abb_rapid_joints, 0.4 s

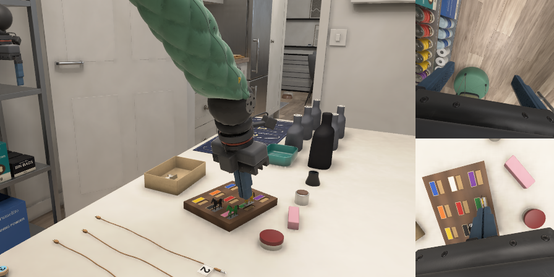R joints 10 95 -56 82 99 -31 12, 482 -952 60, 23 -11 -97, -41 -91 1, 1. L joints 44 14 -49 100 45 -116 58, 730 -37 210, 0 0 -100, 0 -100 0, 110. Torso joints 845. Camera -209 -1116 393, 90 33 -29, 34 -94 1
T_ROB_R: MoveAbsJ [10.4,94.7,-56.4,82.1,99.5,-30.5,11.8], vmax, fine, tool0;
T_ROB_R: g_MoveTo 0.8;
T_ROB_L: MoveAbsJ [43.9,14.0,-49.1,99.8,45.0,-115.6,58.0], vmax, fine, tool0;
T_ROB_L: g_MoveTo 110.0;
Set_torso [845.4];

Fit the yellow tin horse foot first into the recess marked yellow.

T_ROB_R: MoveAbsJ [9.5,98.4,-56.6,89.6,94.1,-29.1,20.5], vmax, fine, tool0;
T_ROB_R: g_MoveTo 0.2;
